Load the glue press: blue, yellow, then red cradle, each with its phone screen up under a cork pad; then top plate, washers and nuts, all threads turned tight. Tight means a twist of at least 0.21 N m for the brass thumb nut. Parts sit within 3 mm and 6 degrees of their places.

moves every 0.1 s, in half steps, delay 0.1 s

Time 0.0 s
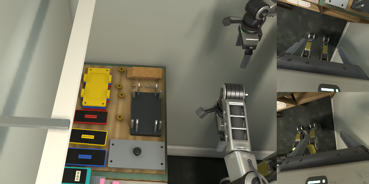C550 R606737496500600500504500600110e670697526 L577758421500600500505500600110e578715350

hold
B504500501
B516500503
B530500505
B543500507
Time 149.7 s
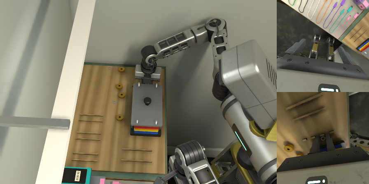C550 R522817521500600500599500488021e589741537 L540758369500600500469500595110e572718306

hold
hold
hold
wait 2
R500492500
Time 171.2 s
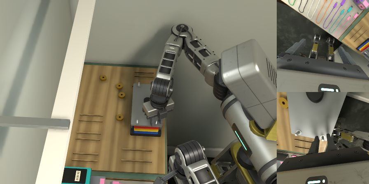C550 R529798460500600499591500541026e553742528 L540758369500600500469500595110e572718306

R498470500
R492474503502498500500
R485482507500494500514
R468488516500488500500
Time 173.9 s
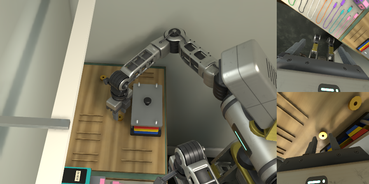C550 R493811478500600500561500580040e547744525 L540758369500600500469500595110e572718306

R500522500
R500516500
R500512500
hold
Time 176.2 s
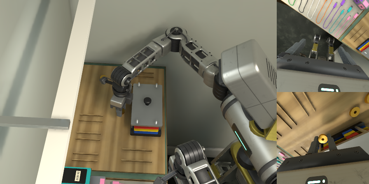C550 R494801476500600500532500595029e548743525 L540758369500600500469500595110e572718306

R521468480500464500500
R523470480500464498500
R523472480500464498500
R524474475500464500500e496490501
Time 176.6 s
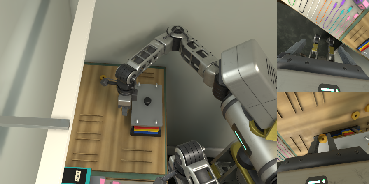C550 R499794472500600500504500600029e548742525 L540758369500600500469500595110e572718306

R526476475500464500500e496490499
R526476475500464500500e495494497
R524478475500464500500e495496495
R524478477500466500500e495494495
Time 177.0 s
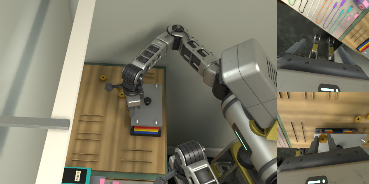C550 R504789467500600500476500597029e547740525 L540758369500600500469500595110e572718306

R522482478500470500500
R521486482500474498500
R514494487500482498500
R507498493500490500500
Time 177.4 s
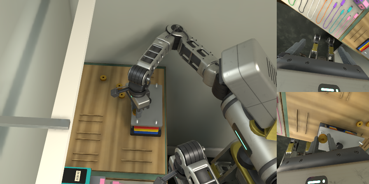C550 R510785462500600500454500589029e546739524 L540758369500600500469500595110e572718306

R503500495500496500500
hold
hold
hold
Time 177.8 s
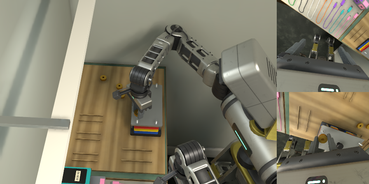C550 R511784461500600500450500586029e545739524 L540758369500600500469500595110e572718306

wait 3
R500510500
R500522500
R500532502
R500534500
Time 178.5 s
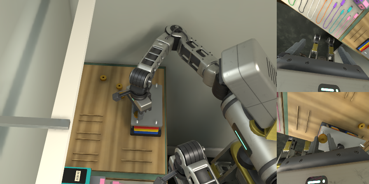C550 R510788461500600500450500587029e545740524 L540758369500600500469500595110e572718306

R500528500
R500518500
R500514500
R500512500
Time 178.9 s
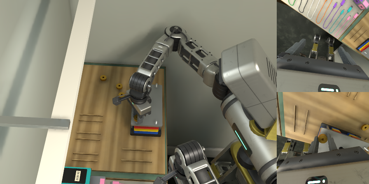C550 R511793461500600500450500587029e546741524 L540758369500600500469500595110e572718306

R500514500
R500514500
R500508500
R500502500500504500500
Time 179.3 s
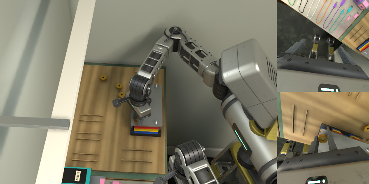C550 R510796461500600500450500587029e546742524 L540758369500600500469500595110e572718306

R500502500500522500500
R500502500500546500500
R500502500500576500500
R500502500500600500500
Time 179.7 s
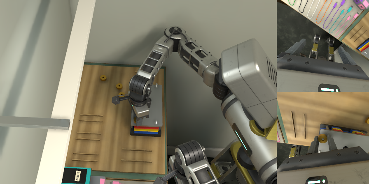C550 R510796461500600500473500596028e546742524 L540758369500600500469500595110e572718306

R500502500500608500500
R500502500500610500500e498496502
R500502500500610500500
R500502500500610502500
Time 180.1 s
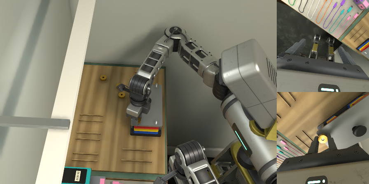C550 R510796461500600500552500585028e546742524 L540758369500600500469500595110e572718306

R500502500500608502500
R500502500500608500500
R500502500500610500500
R500502500500610500500
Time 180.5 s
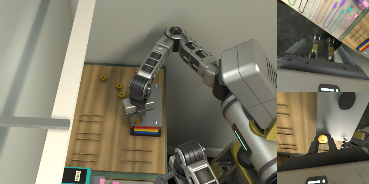C550 R510796461500600500598500519028e546742524 L540758369500600500469500595110e572718306

R500502500500610500500e498494500
R500502500500610500500
R500502500500610500500
R500500500500608500500
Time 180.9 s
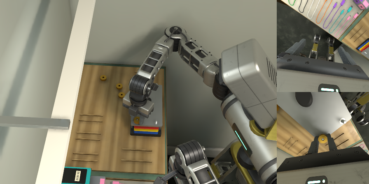C550 R511796461500600500580500440028e546742524 L540758369500600500469500595110e572718306

R500500500502608500500
R500500500502610500500
R500500500500610500500
R500500500500610502500
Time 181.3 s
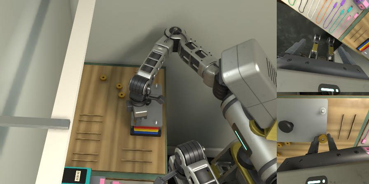C550 R511796461500600500509500400028e546742524 L540758369500600500469500595110e572718306

R500500500502610502500e498494500 Le500500502
R500500500502608500500
R500500500500608500500
R500500500500610500500
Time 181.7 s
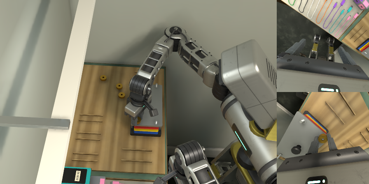C550 R511797461500600500432500426028e546742524 L540758369500600500469500595110e572718306

R500500500500610500500
R500500500500606500500
R500500500500586500500
R500500500500562500510
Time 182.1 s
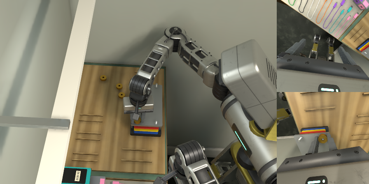C550 R510797461500600500400500497028e546742524 L540758369500600500469500595110e572718306

R500500500500534500500
hold
hold
hold
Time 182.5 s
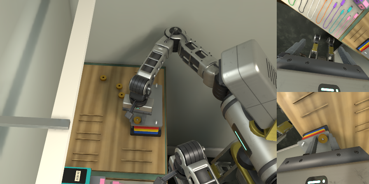C550 R510797461500600500402500519038e546743524 L540758369500600500469500595110e572718306

hold
R500500500500476500500
R500500500500450500500
R500500500500424500500e498494500
R500500500500404500500
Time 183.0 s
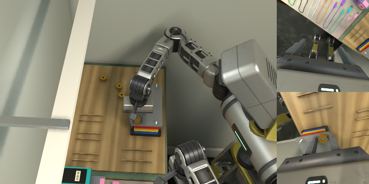C550 R511797461500600500400500493038e546743524 L540758369500600500469500595110e572718306

R500500500500394500500
R500502500500392500500
R500500500500392500500
R500500500500392500500
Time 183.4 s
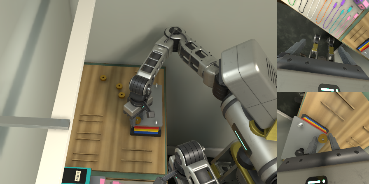C550 R510797461500600500436500423038e546742524 L540758369500600500469500595110e572718306

R500500500500392500500
R500500500500392500500e498494500
R500500500500392498500
R500500500500392498500
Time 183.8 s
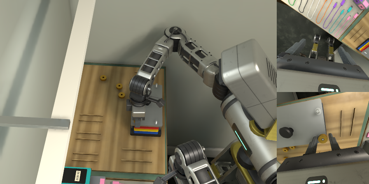C550 R510797461500600500513500401038e546742524 L540758369500600500469500595110e572718306

R500500500500392500500
R500500500500392500500
R500500500500392500500
R500500500500392500500
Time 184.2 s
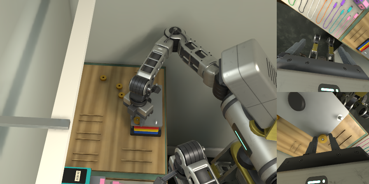C550 R511797461500600500582500443038e546742524 L540758369500600500469500595110e572718306

R500500500500392500500
R500500500500392498500e502494502 Le502500500
R500500500500392498500
R498498500498392500500
